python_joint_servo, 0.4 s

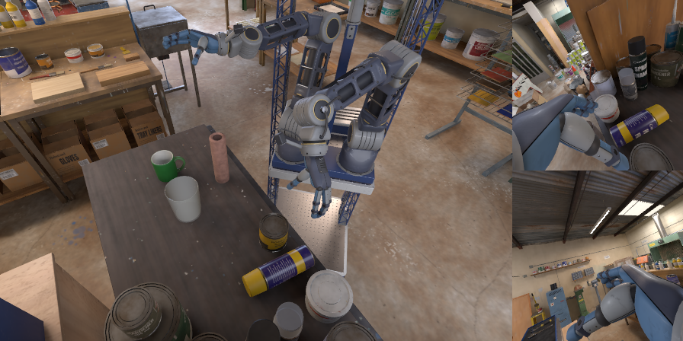R joints 19 -31 -24 121 48 -17 5, 440 -462 460, 92 -35 -16, -26 -88 39, 81, tips 13 -10 103, 18 89 104, 3 90 105, -11 90 102. L joints 5 14 44 90 -48 62 108, 699 -65 240, 25 -30 -92, -68 -73 5, 81, tips 13 10 103, 18 -89 104, 3 -89 105, -11 -90 102. Torso joints 649. Camera 1144 -76 803, -67 -16 -73, -24 97 0
right.servo_j([0.337, -0.543, -0.417, 2.120, 0.834, -0.297, 0.092])
right.gripper.move(0.081)
right.move_thumb(0.013, -0.010, 0.103)
right.move_index(0.018, 0.089, 0.104)
right.move_middle(0.003, 0.090, 0.105)
right.move_ring(-0.011, 0.090, 0.102)
left.servo_j([0.094, 0.250, 0.765, 1.563, -0.835, 1.082, 1.882])
left.gripper.move(0.081)
left.move_thumb(0.013, 0.010, 0.103)
left.move_index(0.018, -0.089, 0.104)
left.move_middle(0.003, -0.089, 0.105)
left.move_ring(-0.011, -0.090, 0.102)
torso.move(0.649)

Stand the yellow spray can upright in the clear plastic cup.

left.servo_j([-0.189, 0.612, 0.675, 1.189, -1.082, 1.387, 1.723])
